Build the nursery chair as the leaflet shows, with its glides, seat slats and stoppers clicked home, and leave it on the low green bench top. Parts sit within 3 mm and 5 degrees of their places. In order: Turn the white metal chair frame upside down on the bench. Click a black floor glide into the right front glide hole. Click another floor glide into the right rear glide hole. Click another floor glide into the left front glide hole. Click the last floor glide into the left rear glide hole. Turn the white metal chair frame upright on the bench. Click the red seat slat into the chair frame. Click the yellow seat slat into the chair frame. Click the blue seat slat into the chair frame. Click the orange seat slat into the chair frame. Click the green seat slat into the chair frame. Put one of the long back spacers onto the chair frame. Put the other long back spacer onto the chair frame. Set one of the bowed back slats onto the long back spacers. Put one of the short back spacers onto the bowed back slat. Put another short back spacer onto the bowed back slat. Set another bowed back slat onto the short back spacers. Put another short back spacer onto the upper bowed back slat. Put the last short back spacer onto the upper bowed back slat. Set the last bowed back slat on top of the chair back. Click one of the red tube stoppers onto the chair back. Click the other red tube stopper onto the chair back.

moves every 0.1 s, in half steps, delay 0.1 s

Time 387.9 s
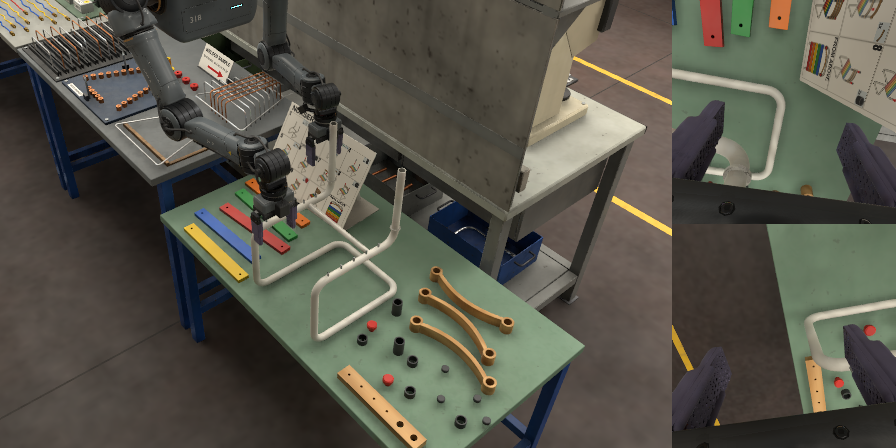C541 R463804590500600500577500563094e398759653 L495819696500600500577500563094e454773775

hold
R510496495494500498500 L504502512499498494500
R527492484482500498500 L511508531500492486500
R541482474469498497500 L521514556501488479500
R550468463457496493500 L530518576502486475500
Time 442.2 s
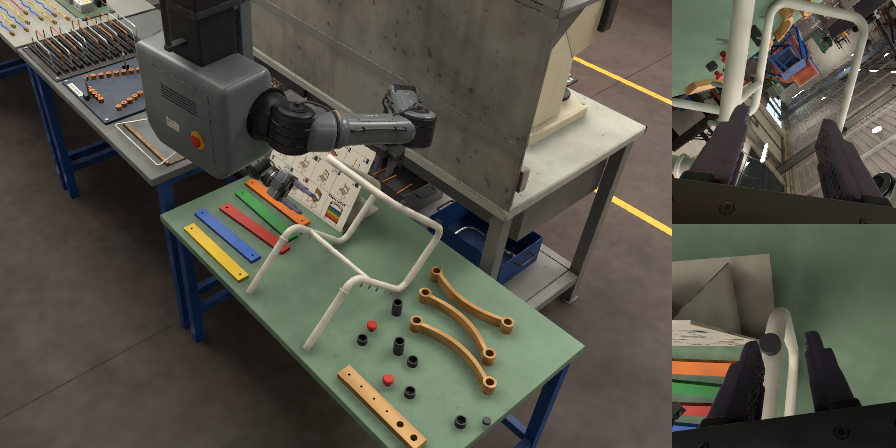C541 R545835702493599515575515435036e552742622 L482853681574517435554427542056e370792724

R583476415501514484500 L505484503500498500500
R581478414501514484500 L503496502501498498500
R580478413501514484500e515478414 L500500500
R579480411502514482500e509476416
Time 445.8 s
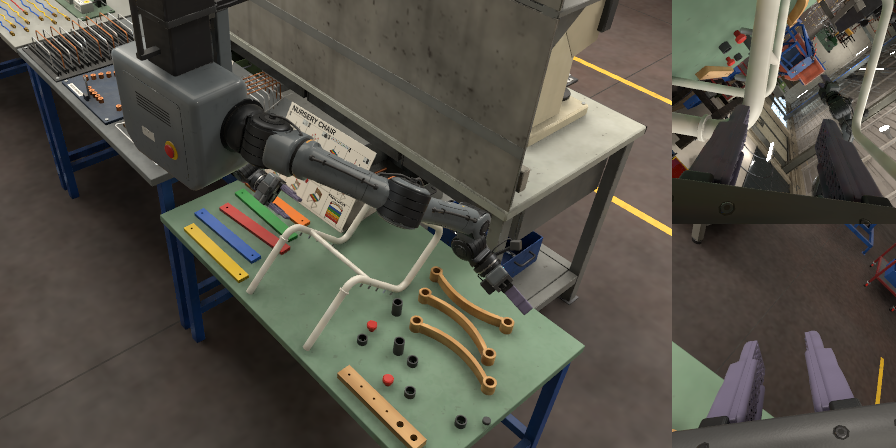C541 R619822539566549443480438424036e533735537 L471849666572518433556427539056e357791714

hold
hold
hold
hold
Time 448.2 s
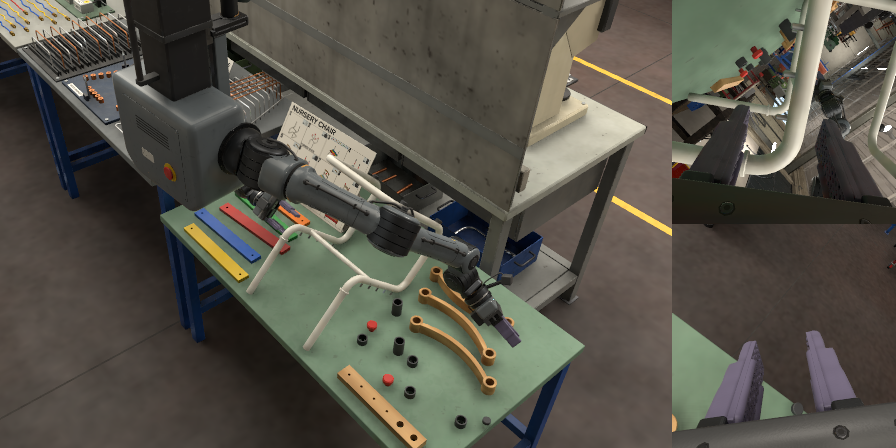C541 R617849534566558452482450415039e530750532 L471864667572518433555427539056e358806715

R468586451537496502500
R465584447538498500500
R464580446537500498500
R463576443538500496500
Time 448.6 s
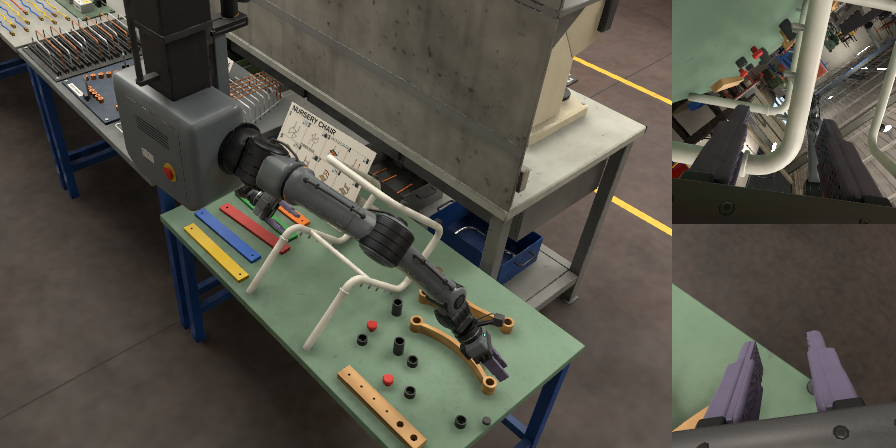C541 R610867522566569470483475405039e527753528 L471864667572518433555427539056e358806715

R466576442537500495500
R473570447530502493500
R481564459523502494500
R492554478514500497500
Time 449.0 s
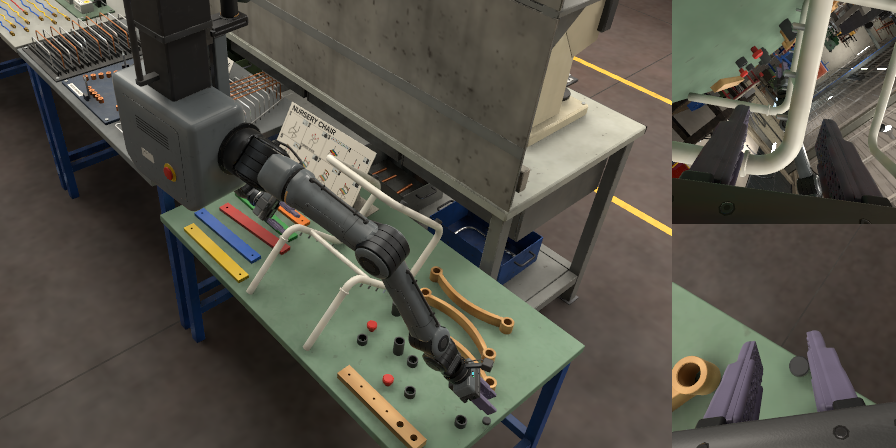C541 R604883511569571485481498402039e525764530 L471864667572518433555427539056e358806715

R502540494
R503522499
hold
hold
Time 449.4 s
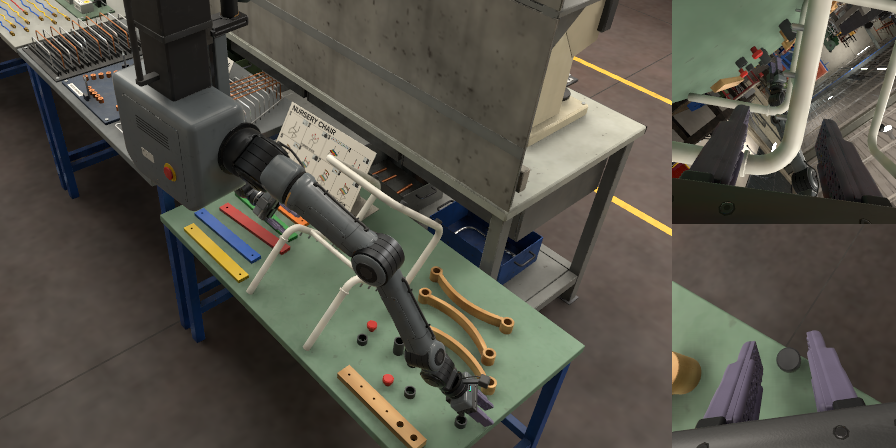C541 R604888510569571487482500402039e524771533 L471864667572518433555427539056e358806715

hold
R506510499
R509522497
R508526498
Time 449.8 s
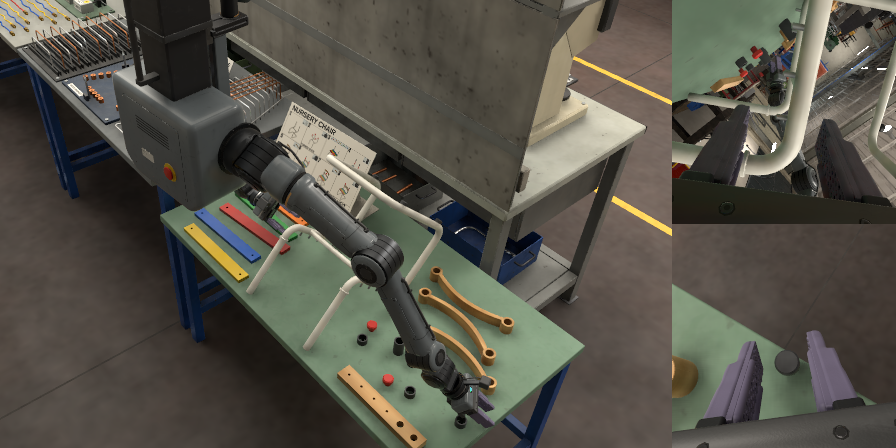C541 R605891509569571487482500402039e524775535 L471864667572518433555427539056e358806715

R506522499
R503512499
hold
hold
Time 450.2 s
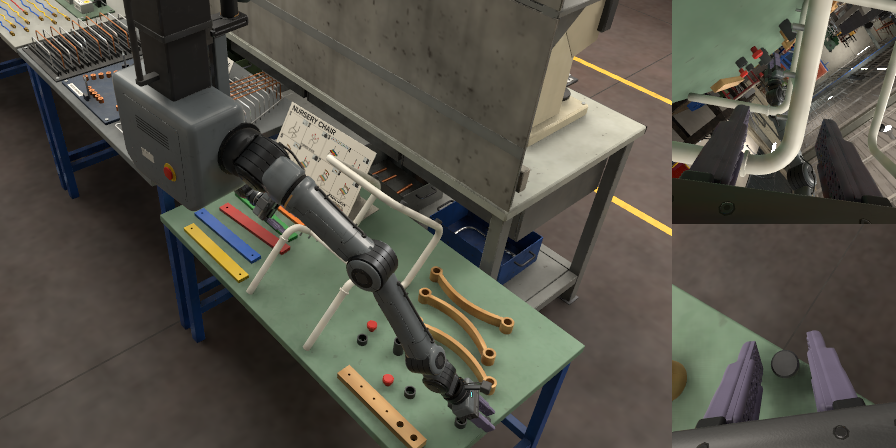C541 R606894509569571487482500402039e522780537 L471864667572518433555427539056e358806715

R500500500501500498461
R500500500
hold
hold
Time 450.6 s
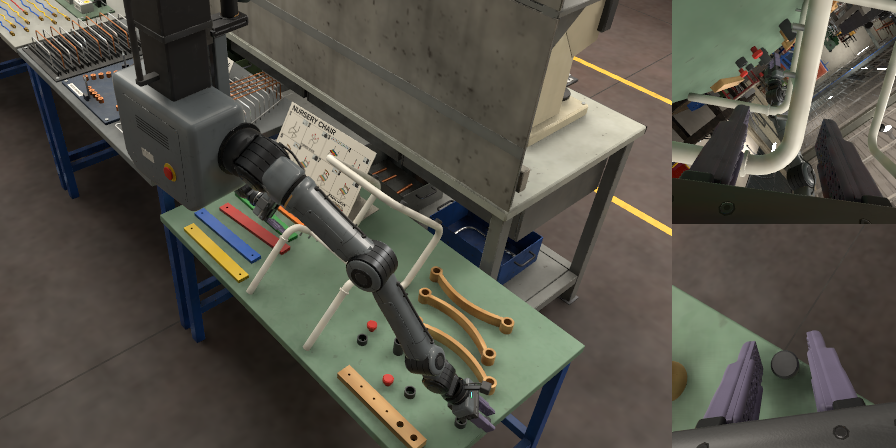C541 R606894509570571488482501402037e522780537 L471864667572518433555427539056e358806715

hold
hold
hold
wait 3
R500476500
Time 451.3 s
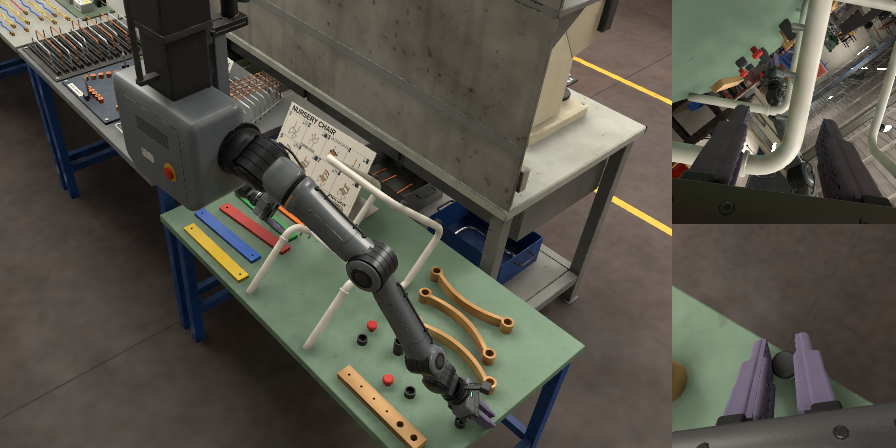C541 R606894509570571487482501402021e522780537 L471864667572518433555427539056e358806715

R502452508
R511444535509498501500
R515454574519494500500
R518470605526490500500
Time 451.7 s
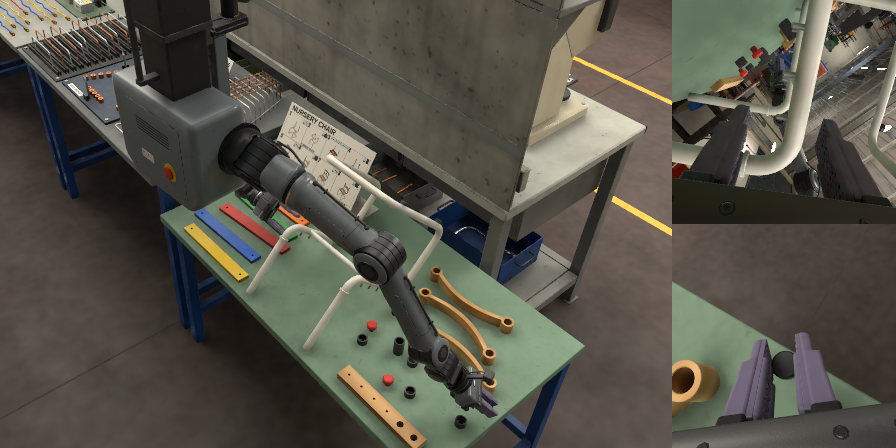C541 R608883517570571493483507402021e526766531 L471864666572518433555427539056e358806715

R522480621532488499500
R523482627532488499500
R524480625532488499500
R523480624532488499500
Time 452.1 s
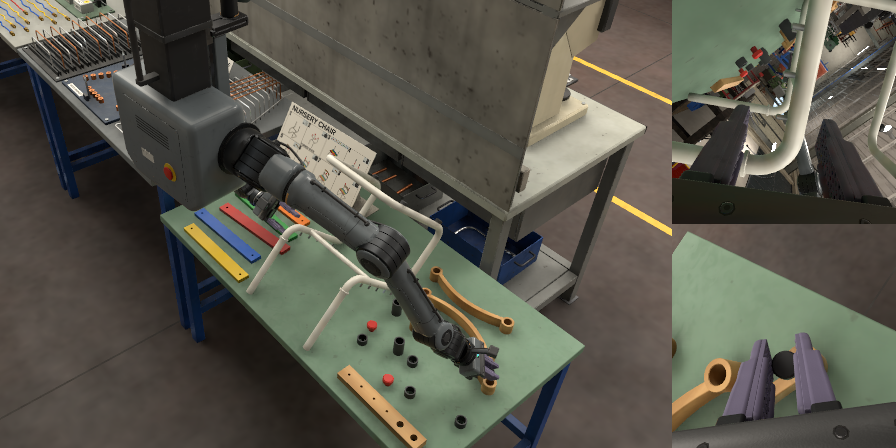C541 R613879545570570516492530405021e527764533 L471864667572518433555427539056e358806715

R521478626532488499500
R520472625532488499500e513508525
R518466621532488499500e513508525
R516460620532488499500e511506524
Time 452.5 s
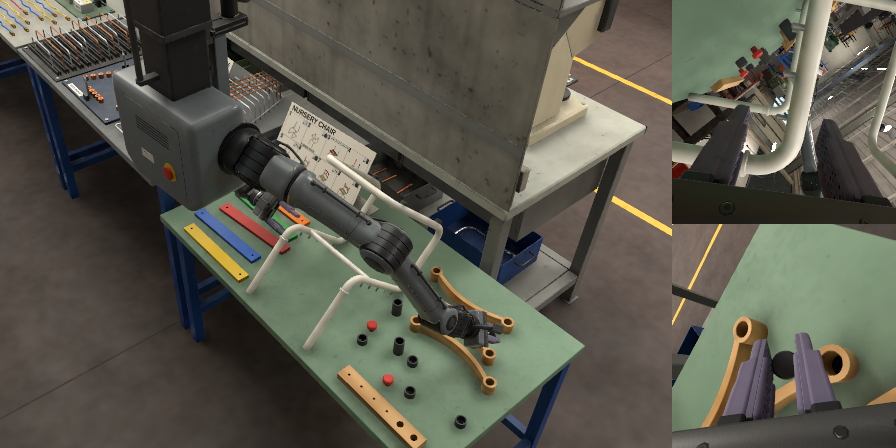C541 R617873572568562538500552415021e529766538 L471864667572518433555427539056e358806715

R512454617530486498500
R511446616530486498500
R510440611530486498500
R506436609528484497500
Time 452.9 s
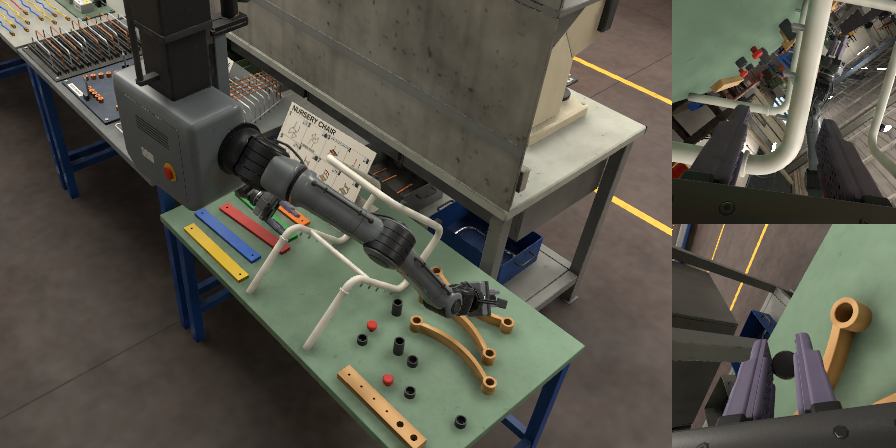C541 R620861598564550558509570429021e531766542 L471864667572518433555427539056e358806715

R505432608527484496500
R503428606525484497500
R501426603525484497500
R498422599527484496500
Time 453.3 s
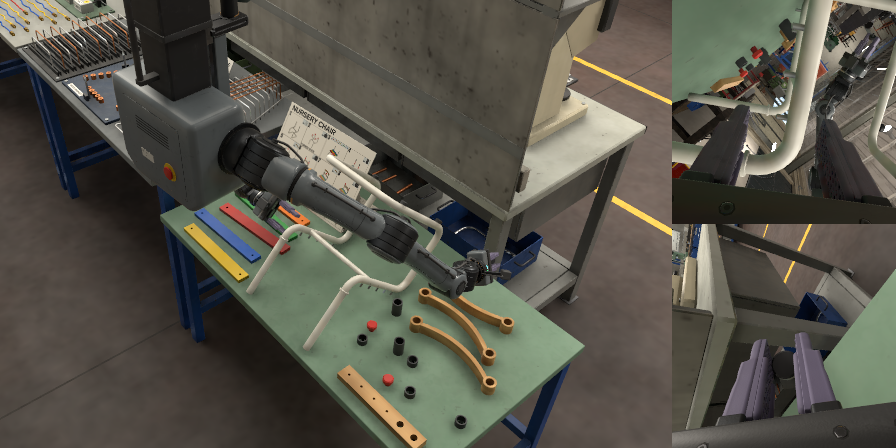C541 R620845622557536574519582446021e533766546 L471864667572518433555427539056e358806715

R493418596527484496500
R491414592524482496500e513488525
R489408588524482496500
R488406585522484495500
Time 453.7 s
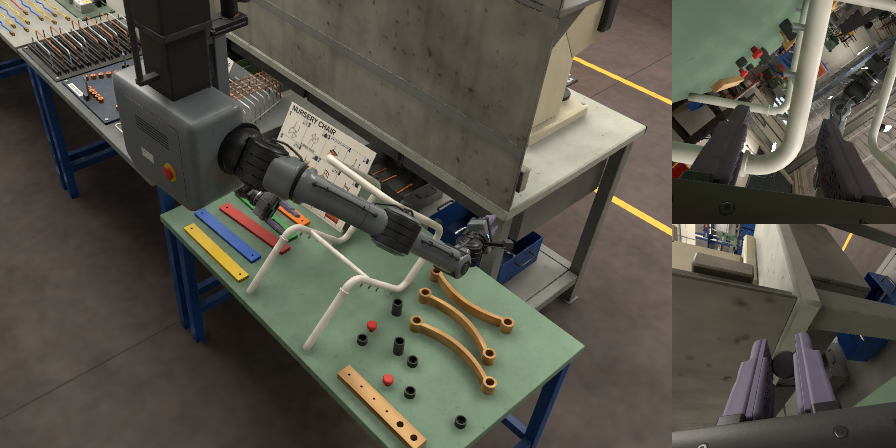C541 R619826642547519586527590465021e536764551 L471864667572518433555427539056e357806715

R482408584522482495500
R479404581522482495500
R477402576519482496500
R475400572518480495500
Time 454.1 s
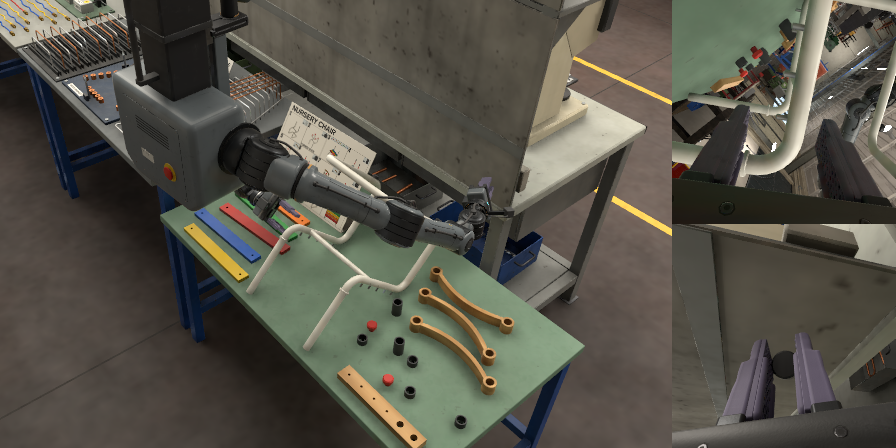C541 R614805660536503593534593484021e538762555 L471864667572518433555427539056e358806715

R469402570517480496500
R463402569517480496500e510476521
R461402565514480497500
R456404565511480498500
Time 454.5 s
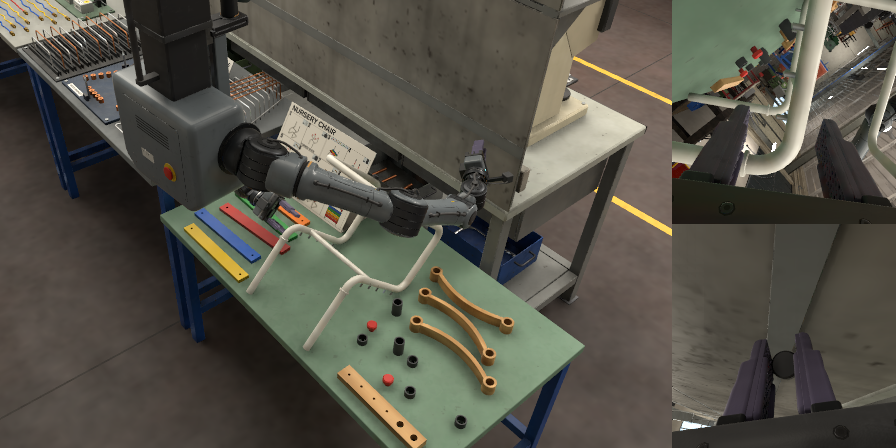C541 R606783675521491597538593501021e540757560 L471864667572518433555427539056e358806715

R452406564508480498500
R443410563504478498500
R437416562501476498500
R425426561496476500500
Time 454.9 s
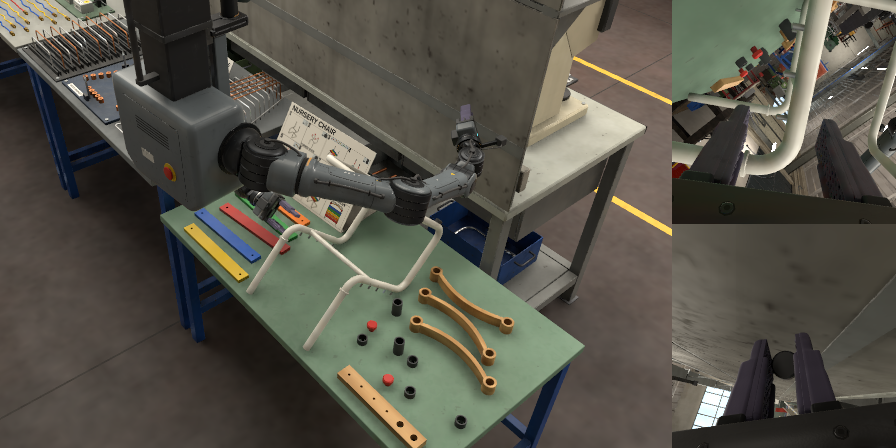C541 R594763689504487599538592511021e542751564 L471864667572518433555427539056e358806715

R415440562487476501500e507452519
R403462559477474502500e507442514
R394486553468476501500e505442515
R388516542460478500500
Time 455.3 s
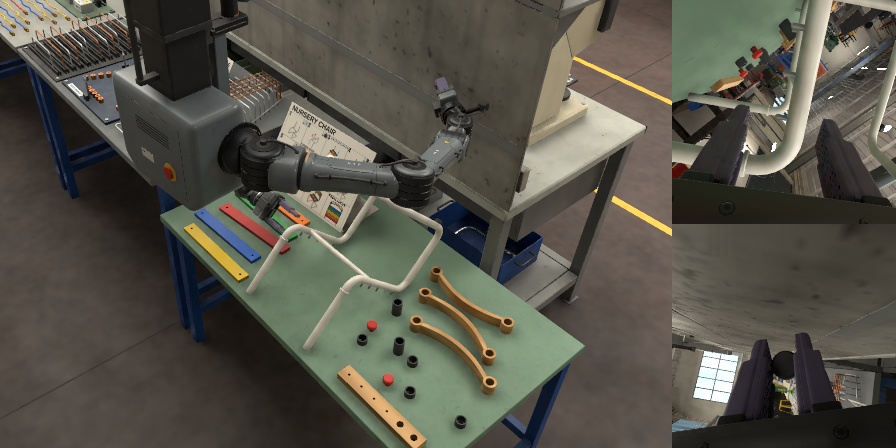C541 R573754703486502599535594503021e543739567 L471864667572518433555426539056e358806715

R387542527452478500500
R391562511447480497500
R397574493445484493500
R403582478443486489500
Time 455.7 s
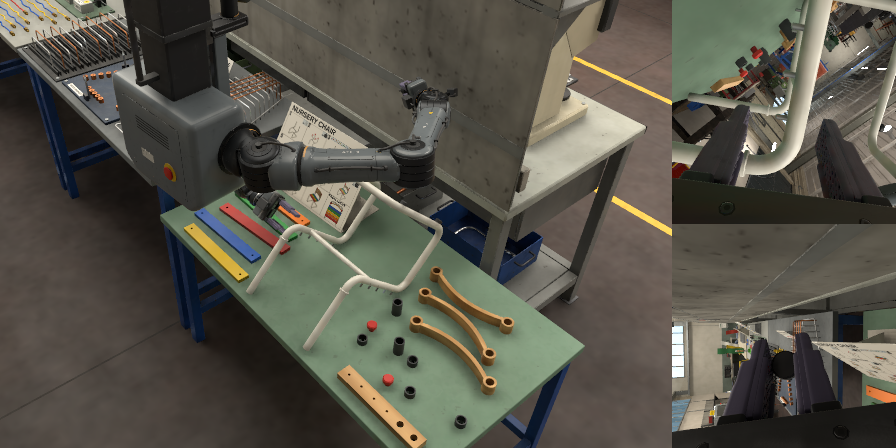C541 R549766705473539588539588473021e543728571 L471864667572518433555427539056e358806715

R408586465442486487500e493444533
R414584452443486482500e488438540
R419580441444484480500e486442543
R422574436446484477500e483444553
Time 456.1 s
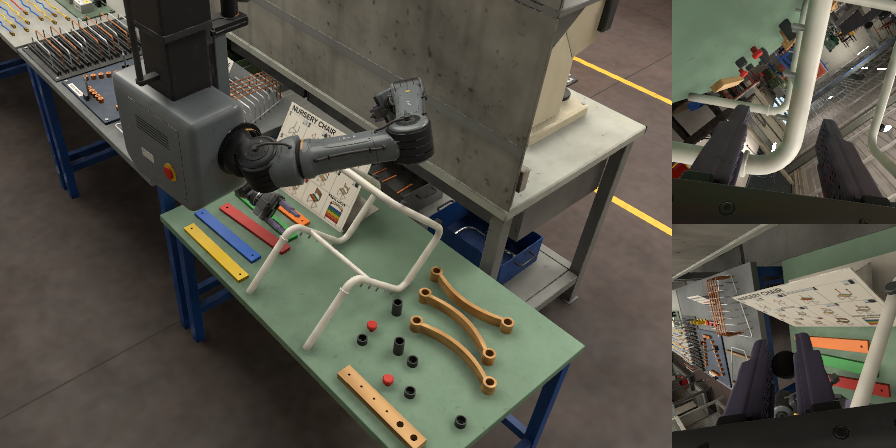C541 R529785695472575560553564445021e541716579 L471864667572518433555427539056e358806715

R423564434446484473500
R427550436451484473500
R431538444457482475500
R444524457466484478500
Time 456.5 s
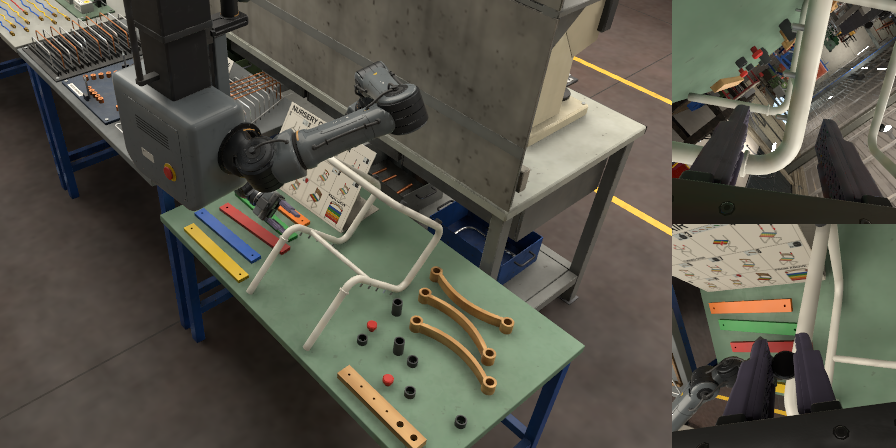C541 R513797681485595526570529435021e535705593 L471864667572518433555427539056e358806715

R461514472478490483500
R478506486488494492500
hold
R499500502500500500500
